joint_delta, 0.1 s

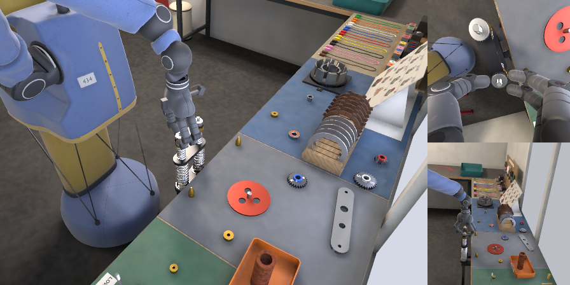R joints 154 19 -142 119 -43 42 -156, 636 -113 143, 0 0 -100, 91 -41 0, 31, tips 0 -28 159, 15 26 160, -15 27 161. Torso joints 461. Base. Camera 1088 -664 782, -38 63 -68, 84 54 3

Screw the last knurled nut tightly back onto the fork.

R501501500501501498493501t500500500i500500500m500501500 B500500500
